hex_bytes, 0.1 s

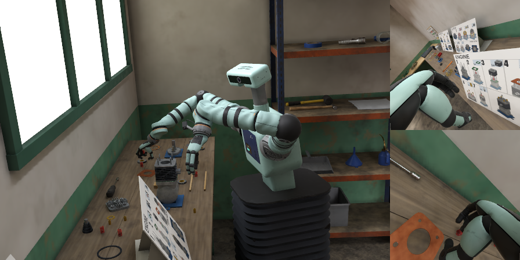R -322 819 2287, 0 100 0, -92 0 40, 22, tips 13 15 91, 14 62 91, 5 37 62. L -43 554 1429, -8 100 -4, 30 6 95, 40, tips 13 -13 105, 18 -66 105, 4 -66 105. Base. Camera 886, -2 28 96, 100 7 0

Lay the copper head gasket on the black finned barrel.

802800809800800800BB68008008008008008008008008007FC8037FE800800800807800800800800800800800800800800800800
